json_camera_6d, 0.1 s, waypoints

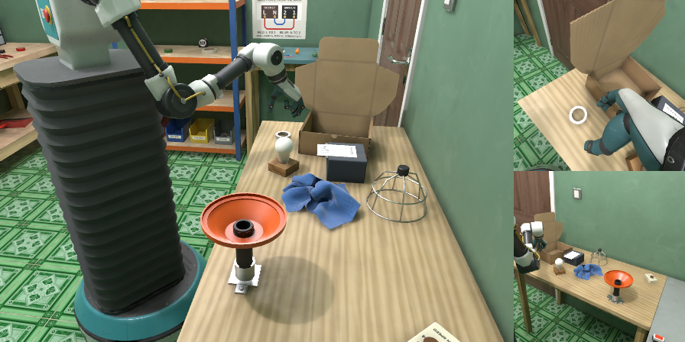R 89 -207 1277, -24 72 66, 96 8 26, 71, tips 15 4 124, 23 90 126, 6 90 125, -10 40 66, -21 39 59. Base. Camera 574, -1 -87 -49
{"arm": {"position": [0.089, -0.207, 1.277], "rotation": [-0.133, -0.692, 0.710, 0.963, 0.080, 0.258], "gripper": 0.071, "thumb": [0.015, 0.004, 0.124], "index": [0.023, 0.090, 0.126], "middle": [0.006, 0.090, 0.125], "ring": [-0.010, 0.040, 0.066], "little": [-0.021, 0.039, 0.059]}, "base": [0.000, 0.000, 0.000]}

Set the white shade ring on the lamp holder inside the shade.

{"arm": {"position": [0.094, -0.184, 1.330], "rotation": [-0.388, -0.507, 0.769, 0.920, -0.169, 0.353], "gripper": 0.070, "thumb": [0.015, 0.004, 0.124], "index": [0.023, 0.090, 0.126], "middle": [0.006, 0.090, 0.125], "ring": [-0.010, 0.040, 0.065], "little": [-0.021, 0.039, 0.060]}, "base": [0.000, 0.000, 0.000]}
